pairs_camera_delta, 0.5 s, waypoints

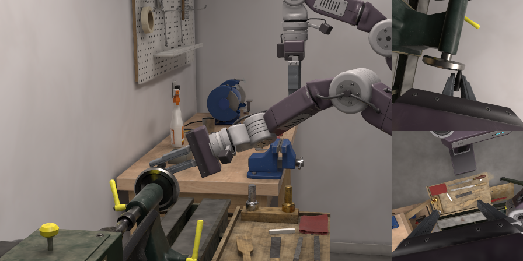R 257 -91 1655, 2 98 19, -21 19 -96, 110. L -94 91 1518, -93 35 12, -36 -93 -11, 17. Camera 646, -2 -98 -19

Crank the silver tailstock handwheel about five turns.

R: position x=+0 y=+0 z=+0 | L: position x=+32 y=-14 z=-4 rotation rx=+0.0 ry=-0.1 rz=+0.3 grip=+31
